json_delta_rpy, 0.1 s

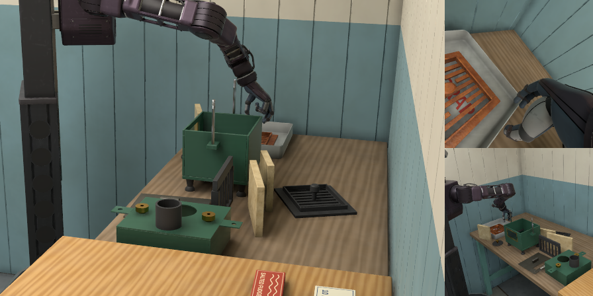R 549 -121 124, -16 1 -99, 94 -29 -16, 39, tips 13 14 104, 20 65 105, 5 65 106, -8 34 55, -18 33 50. Base. Camera -61 -2126 683, 23 92 -30, 97 -24 3

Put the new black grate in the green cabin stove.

{"arm": {"position": {"x": -0.2, "y": -3.1, "z": -0.1}}}
